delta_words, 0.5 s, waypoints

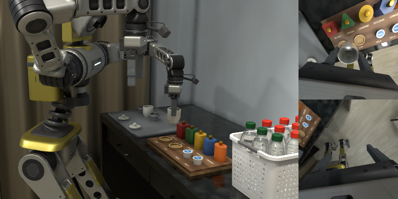R -35 185 1011, 0 100 0, -15 0 -99, 110. L 116 410 1474, 0 100 1, -14 1 -99, 57. Base. Camera 576, 1 24 97, 100 -2 0

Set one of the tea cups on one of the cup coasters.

R right 1 up 1 tipaway 0 L right 8 down 58 near 58 tipaway 0 close 4 B499500500
